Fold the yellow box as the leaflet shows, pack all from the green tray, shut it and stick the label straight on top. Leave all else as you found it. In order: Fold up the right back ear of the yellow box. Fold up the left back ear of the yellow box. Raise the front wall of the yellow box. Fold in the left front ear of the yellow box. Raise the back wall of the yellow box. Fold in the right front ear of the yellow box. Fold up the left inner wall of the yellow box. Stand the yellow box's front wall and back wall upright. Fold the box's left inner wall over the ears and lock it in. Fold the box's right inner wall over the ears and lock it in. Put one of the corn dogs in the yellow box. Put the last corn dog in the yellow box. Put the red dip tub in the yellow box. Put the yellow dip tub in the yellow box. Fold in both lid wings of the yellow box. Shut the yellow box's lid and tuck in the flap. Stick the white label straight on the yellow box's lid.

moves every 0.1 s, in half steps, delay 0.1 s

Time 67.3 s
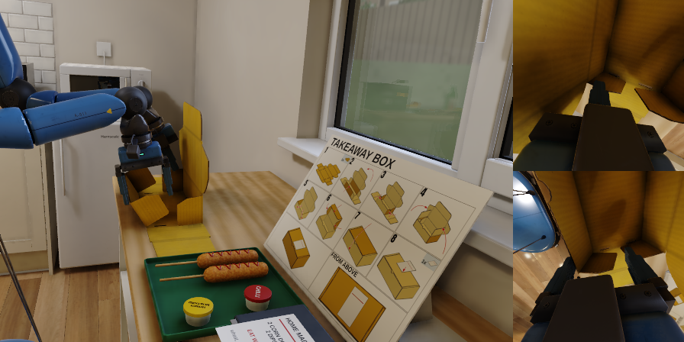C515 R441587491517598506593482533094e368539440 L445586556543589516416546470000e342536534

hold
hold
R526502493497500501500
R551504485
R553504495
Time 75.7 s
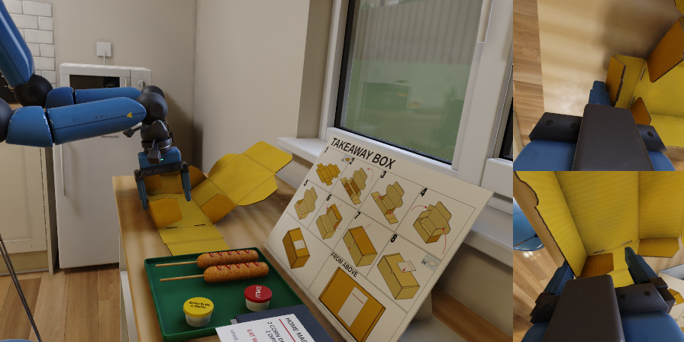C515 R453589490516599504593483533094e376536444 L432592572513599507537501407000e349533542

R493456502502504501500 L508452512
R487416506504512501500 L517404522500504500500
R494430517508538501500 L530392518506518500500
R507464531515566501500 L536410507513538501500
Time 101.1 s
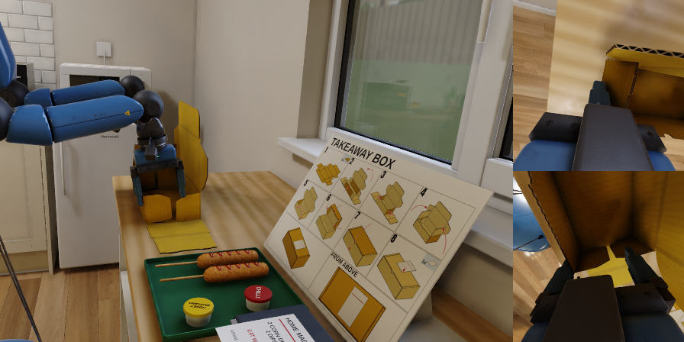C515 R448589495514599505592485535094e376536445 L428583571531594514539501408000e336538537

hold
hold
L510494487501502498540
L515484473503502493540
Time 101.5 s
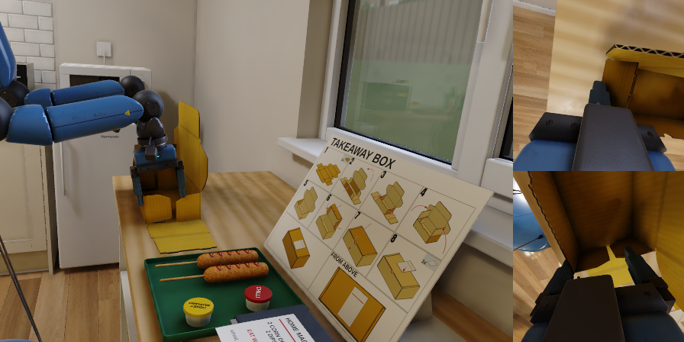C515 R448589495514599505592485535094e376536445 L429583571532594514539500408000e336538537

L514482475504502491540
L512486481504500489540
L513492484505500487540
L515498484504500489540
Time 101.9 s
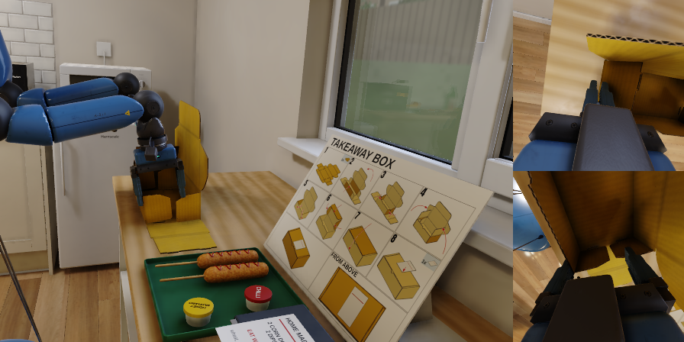C515 R448589495514599505592485535094e376536445 L431578566539590517538500408016e333538535

L518508481502500494540
L522516476
L523526473
R497526497 L522536470500500500482
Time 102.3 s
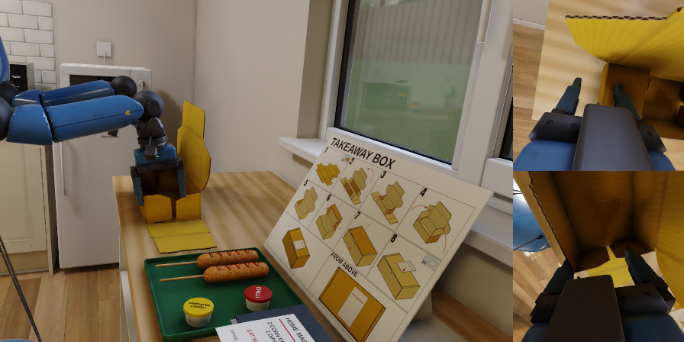C515 R448589495515599505592484535094e376536445 L433580561543588518538501408062e331539534

L519546473
L515550482499500502466
L511548494
L506542500499500502473
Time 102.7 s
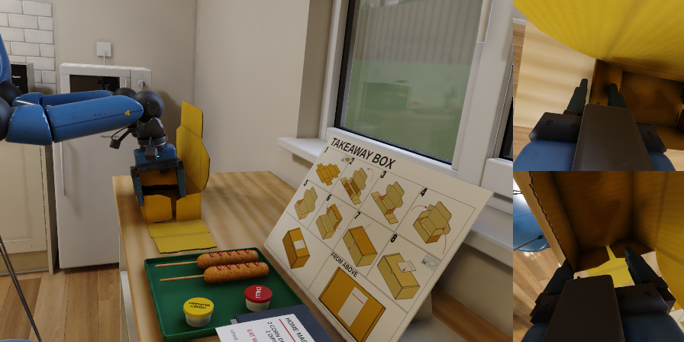C515 R449589495515599505592484536094e376536445 L436588556543588518538500408033e333539533

L502538505
L500542504
R501520498496496511500 L500548506
R505514498 L499550508
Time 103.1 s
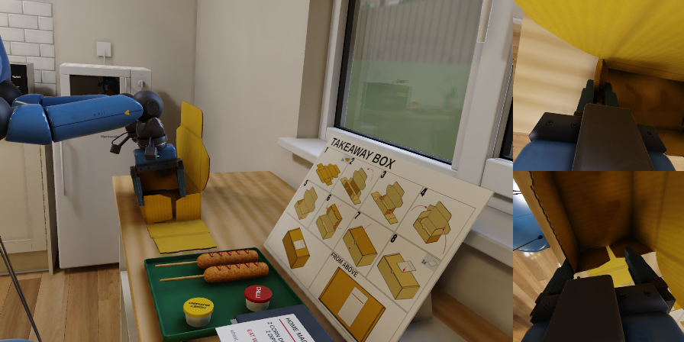C515 R448589495515599505592484536094e376536446 L436592558544588518538499408019e333538533

R506506500498496512500 L500546506
R504498501 L500544504501500503500
R504486501496500511500 L499530502
R507470503495500513500 L497518501501500503495
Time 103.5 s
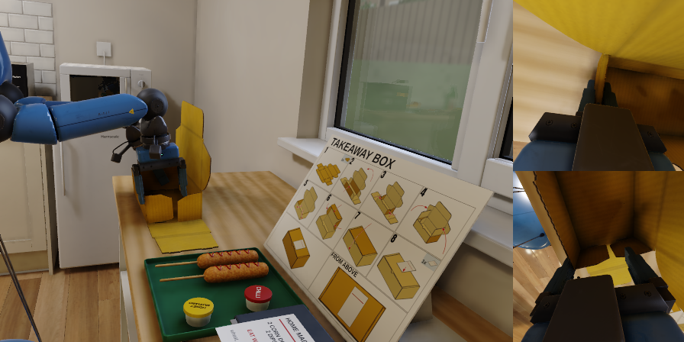C515 R449588495511599504592488538094e377536446 L436598558544588518538500408017e333539533

R519466505494500515500
R528478506494500517500
R527496508 L497510501
R520514510499500504493
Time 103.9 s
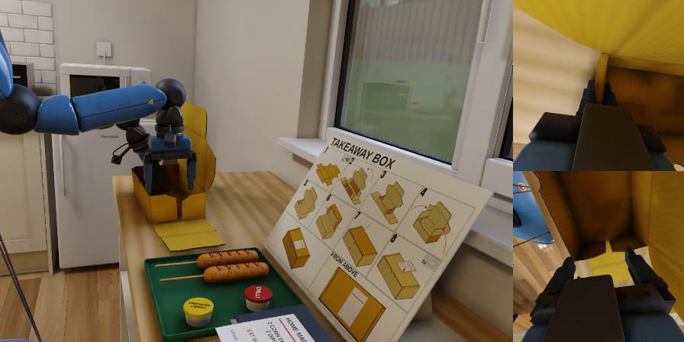C515 R454582496501600500592499538094e386532451 L436599558544588518539500408016e333539533

R510526506
R504530501500500500486
R500522500
R504524501
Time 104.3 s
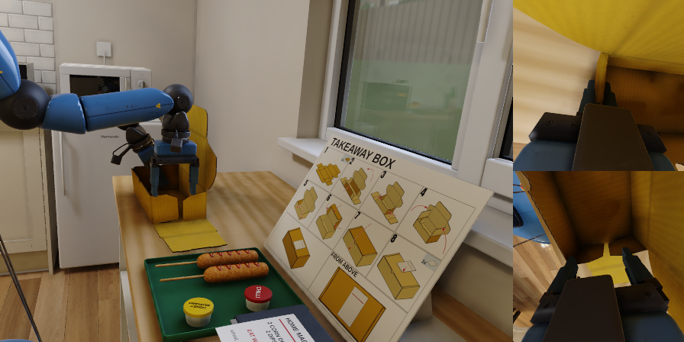C515 R455585496499600499592502538082e390530453 L436599558544588518539500408016e333538533

hold
hold
R504524501 L502508501499494502500
L502508501499488502500
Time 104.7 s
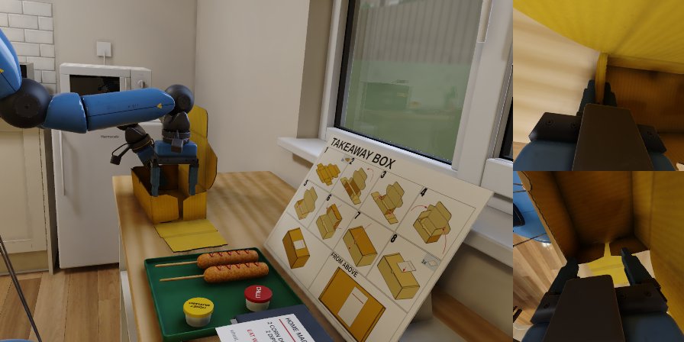C515 R455585496497600498592503538082e390529454 L436599558544588519539500408015e333539533

L502506501499492502500
hold
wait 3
L502508501
L502516501
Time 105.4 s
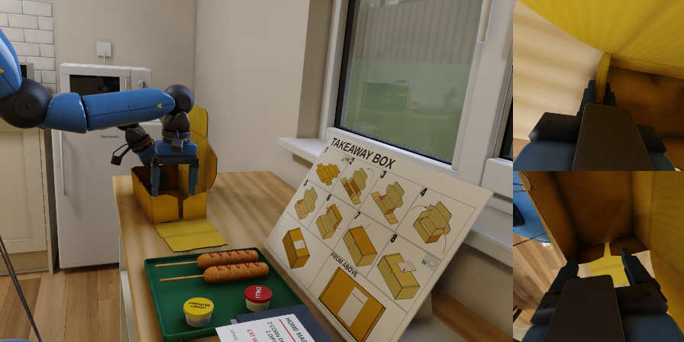C515 R455585496497600498592503539082e391529454 L436599559543588521544500410015e333539533

L502526501
L502532501
L502538501
L504540501
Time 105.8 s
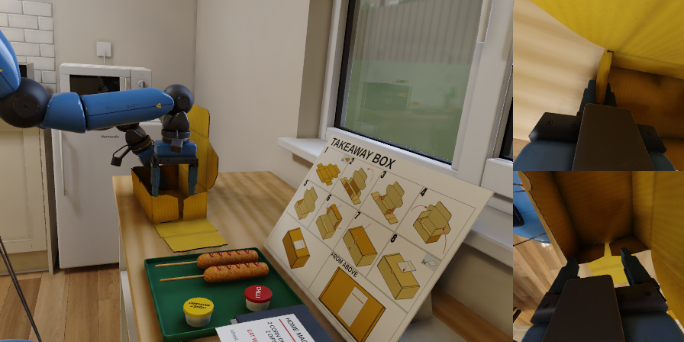C515 R455585496498600499592502539080e391529454 L435600559542588521545500410015e334538533

L504542501
L504542501
hold
hold
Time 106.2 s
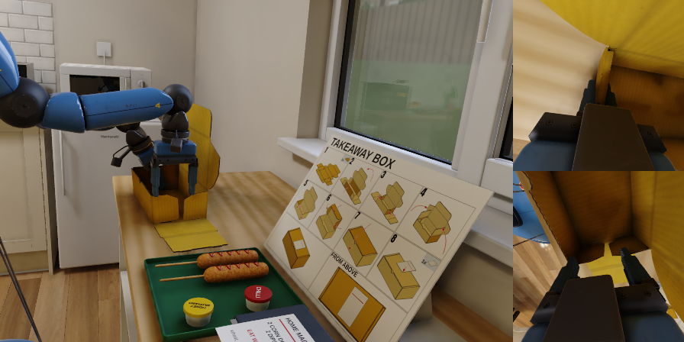C515 R455585496499600499592501539080e390529454 L435601558541589520545500410015e335538533

hold
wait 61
L503526503503500497504
L503512503
L505504504
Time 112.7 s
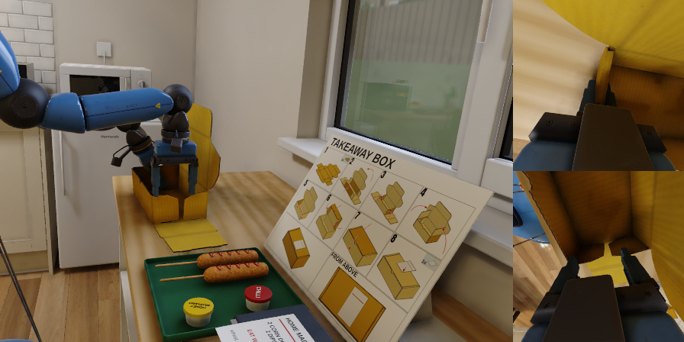C515 R455585497499600499592501539079e390529453 L435601558540589520544500410015e335538533

L505500504
L505502504501502496500
L506502502501502496504
hold
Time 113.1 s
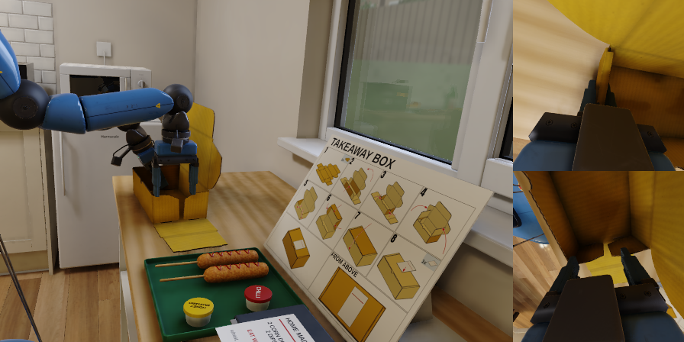C515 R456585497500600500592500538079e390530453 L435600559541589520544500410014e334539533

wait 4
L503502503
hold
hold
L503510503
L503518503
L502526505
L502532505
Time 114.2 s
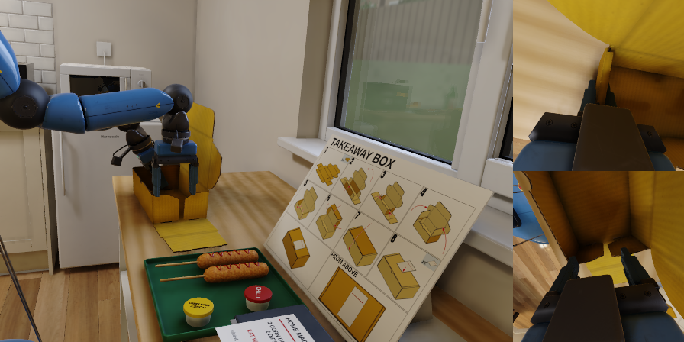C515 R456585497500600500592500538079e390529453 L435600559541589520544500410013e334538533

L502538505
L500542504500500500505
L500542504
hold
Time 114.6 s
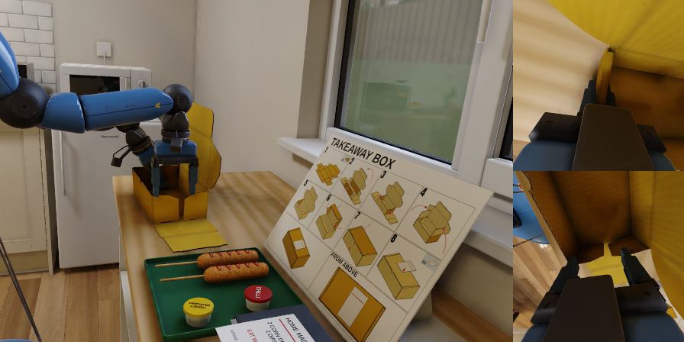C515 R456585497500600500592500538080e390529453 L435601559542589521544500410014e334538533

hold
hold
hold
R502514501 L502528505
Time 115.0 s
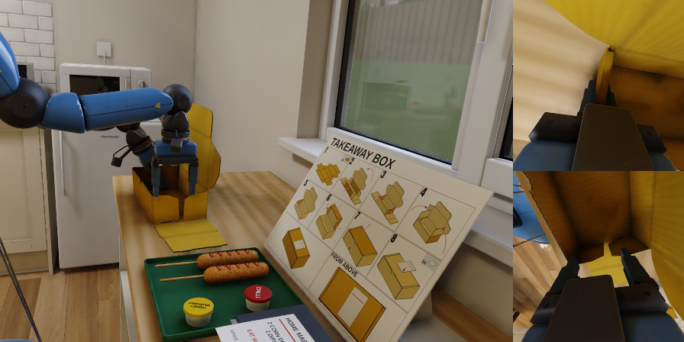C515 R455585497499600500592501538079e390529454 L435601559541589520544500410014e335538534

R502500501 L502518505
R502480501 L502508505
R503462497501500498479 L503502503
R515466472501502498500 L503500503503504497500
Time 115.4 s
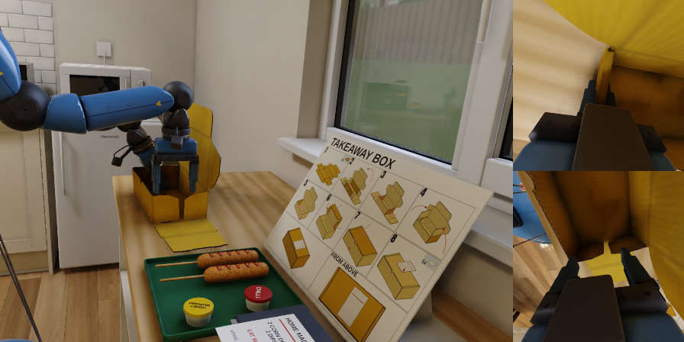C515 R456582496499600500592501538080e389530453 L436601559540589520544500410014e334539533

R528482444503508499463 L501500503503506497500
R530494434508528497500 L499502502501508498500
R528502438510550495460 L499504502501510498500
R524506449513562494473 L499504502501508498500
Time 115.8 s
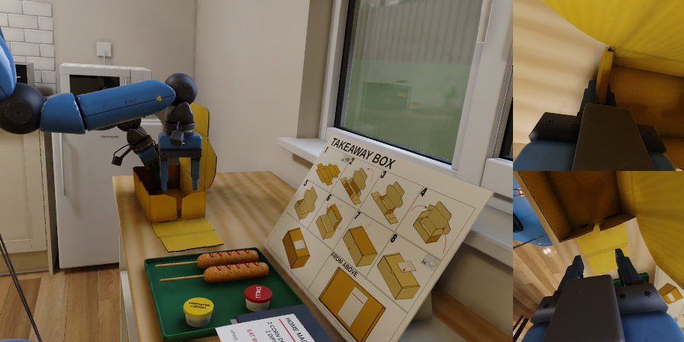C515 R461579485502600504597498524053e390531448 L436600559542589518540500408014e333539534

R520508460514566492480 L499506504501506498500
R516510465514568492500 L499510504
R514510469516568493491 L499516502501502498500
R517510468516568493500 L499520502
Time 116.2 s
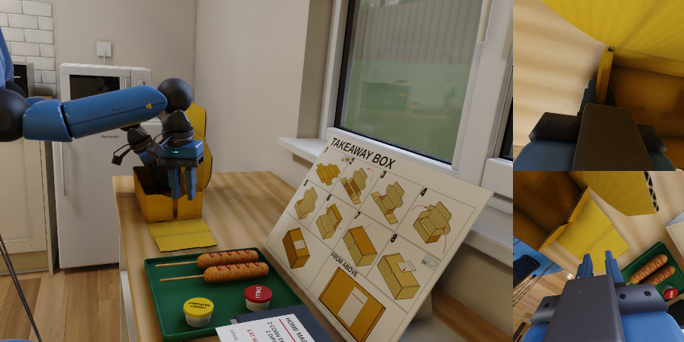C515 R466580476511599512596493473020e386534442 L436601560542589517537500407014e333538534

R517512466516566493493 L497524501
R518514464516566493500
R521520463513568494490
R522532459513568494500
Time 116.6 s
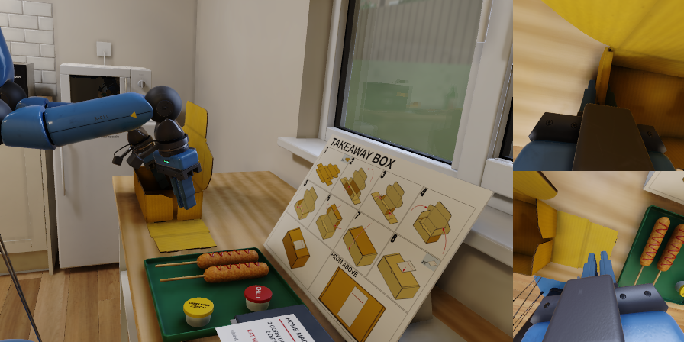C515 R469583468523596515570495428003e380536437 L436601560542589517537500407014e334538534

R524548456513562494500
R523576457510542495500
R521592463505520498500
R513564477
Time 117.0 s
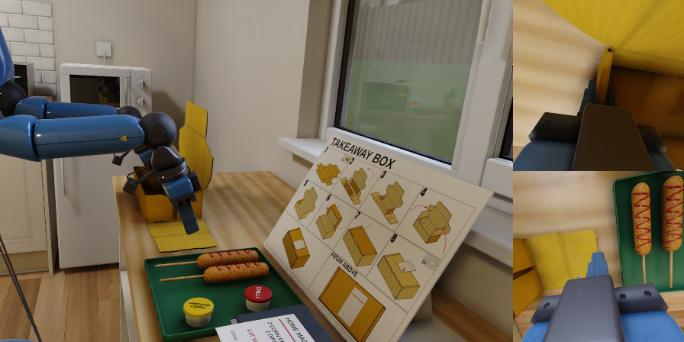C515 R474596458531594513537500407000e377537435 L436601560542589517537500407014e334538534

R504522495
R501502503
hold
hold
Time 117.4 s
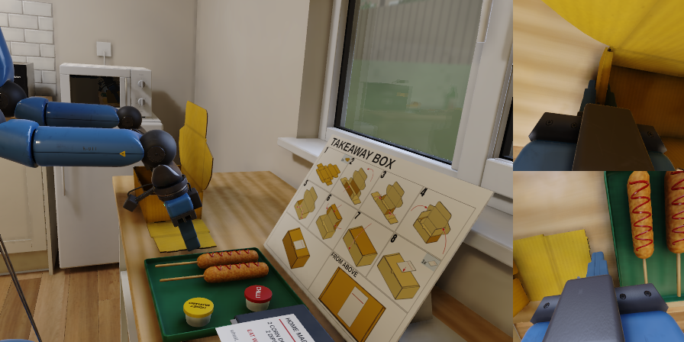C515 R474601456532594513536500407000e378537434 L436601560542589517537500407014e334538534

hold
R509512505
R513522511498498499500
R506516517
R497504520500498500500
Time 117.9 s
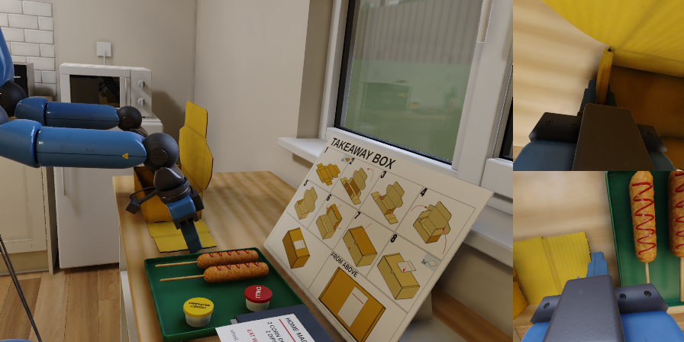C515 R476603457532594512537500407000e380537435 L436601560542589517537500407014e334538534

R496498516
R498488510
R498480512
R497476514
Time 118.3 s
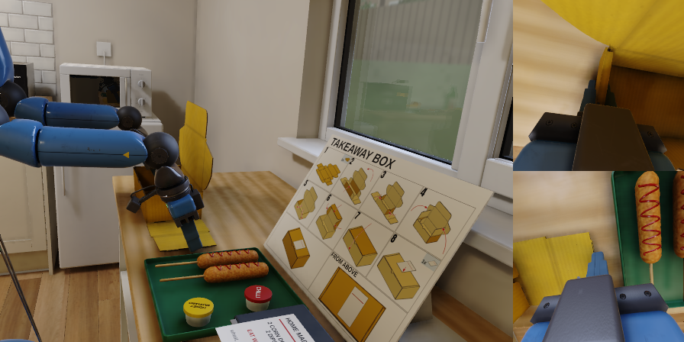C515 R475602459532594512537499407000e379537435 L436601559542589517537500407014e334538534

R495474518
R495472519
R493474523
R491476529
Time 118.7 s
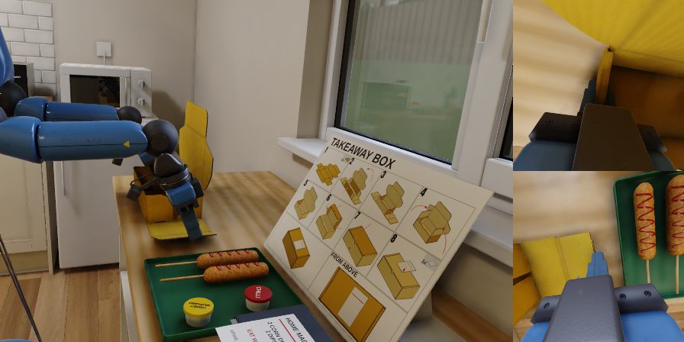C515 R475596460533594512537499407000e378537435 L436601560542589517537500407014e334538534

R489478534
R487482538
R483488543 L497524501
R481496549502500505500
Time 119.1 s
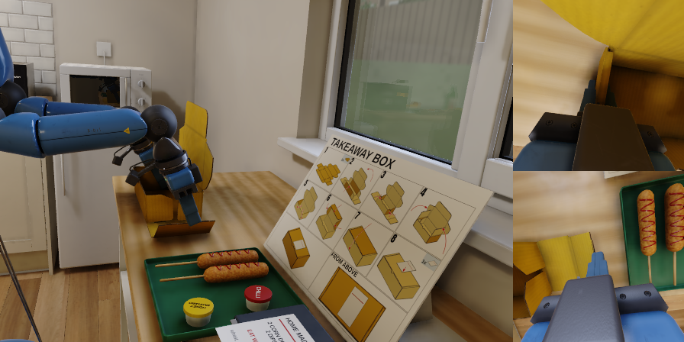C515 R473589465533594511537498407000e378537436 L436601560542589517537501407014e334538534

R480504557497500514500
R479516560493500523500
R487548540491500529500
R501574513490500526500
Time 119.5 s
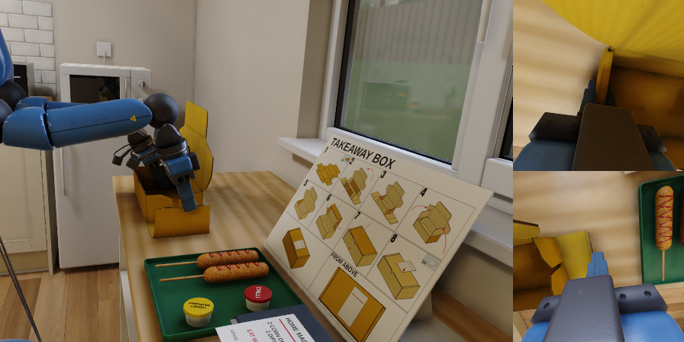C515 R468587475525596510538499407000e380536440 L436601560542589517537500407014e335538534

R506572500494500515500
R503574497
R501532503
R498500506
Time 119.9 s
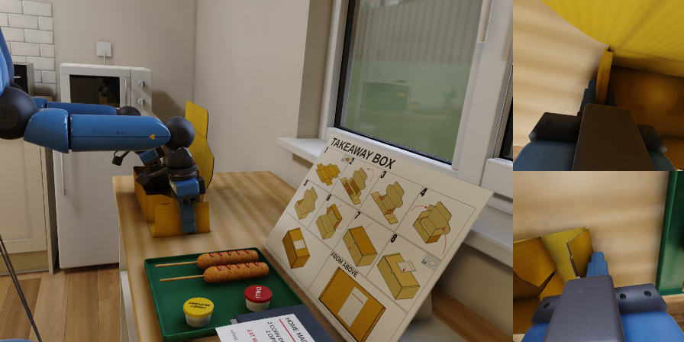C515 R469602476513599505538499407000e388532444 L436601560542589517537500407014e334538534

R498480510
R498472512
R495468518
R493464523
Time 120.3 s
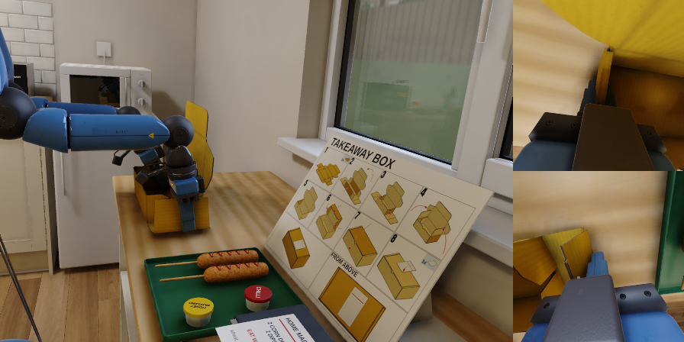C515 R468599477514599505537499407000e388533444 L436601560542589517537500407014e334538534

R490462531503500499500
R488464536505500493500
R486468542508500486500
R486476542512498481500
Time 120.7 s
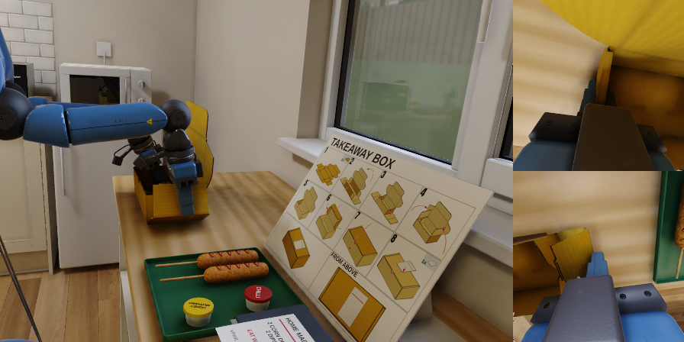C515 R467590481516599505537498407000e385533444 L436601560542589518537501407014e334538534

R490490531509498487500
hold
R498510510502500501500
R499510508
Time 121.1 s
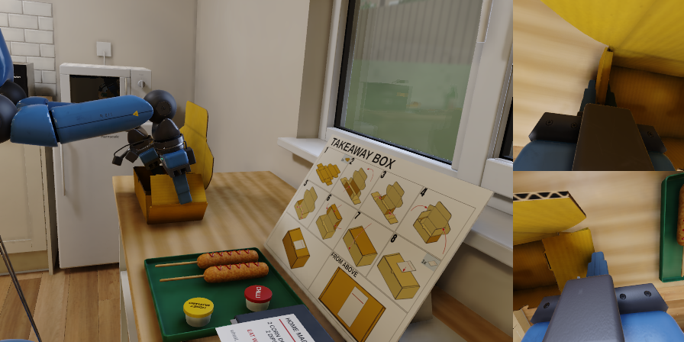C515 R465586485526596509537499407000e380536443 L436601560542589517537500407014e334538534

R498506510503500499540
R495486519506498490540
R491468529509498482540
R491466529509500482540
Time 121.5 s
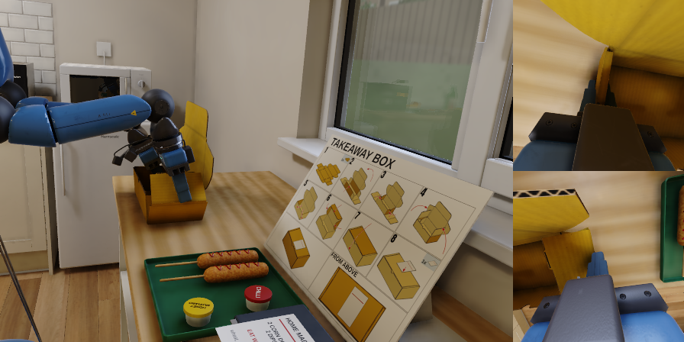C515 R464584487529595511538499407000e378536443 L436601560542589517537500407014e334538534

R493476523508500486540
R497488520505500487540
R498498521505500487540
R499504525503500493527
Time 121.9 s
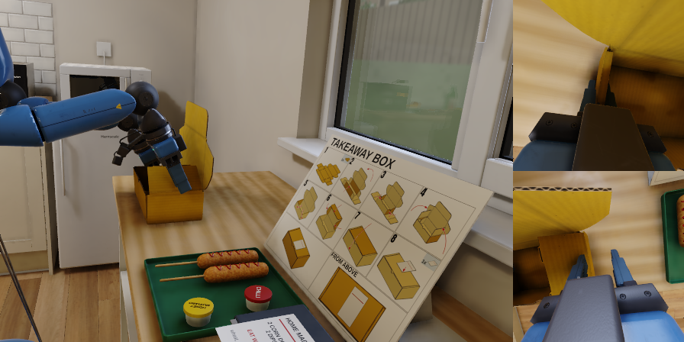C515 R462579491540590516538499407053e372538441 L436601560542589517537500407014e334538534

R495514528501500498495
R495526535
R494536536500500500464
R497542531
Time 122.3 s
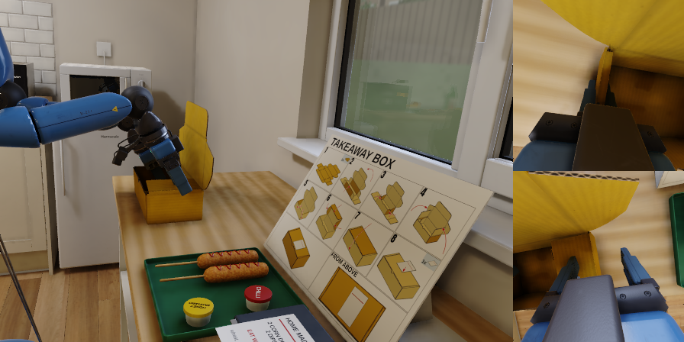C515 R461581497544588517538499407080e371538442 L436601560542589517537500407014e334538534

R498546521499500502460
R500542511499500502470
R503538503500500500470
R503534497
